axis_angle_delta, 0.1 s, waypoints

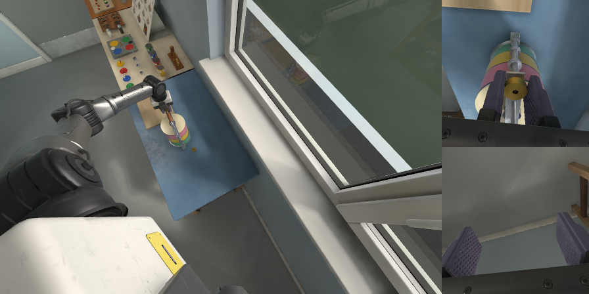R -288 -111 166, 0 0 -100, 42 91 0, 94. L 353 622 203, 0 0 -100, 91 -42 0, 26. Base. Head 46 69. Camera 199 40 1002, 25 26 -93, 72 -69 0

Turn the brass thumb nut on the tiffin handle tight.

right position: 0.0 0.0 0.1
left position: 0.0 0.0 0.2; rotation: 0.00 0.00 -1.00 22.3; gripper: 3.6
base: 0.0 -0.1 0.0
head: -0.3 -0.1
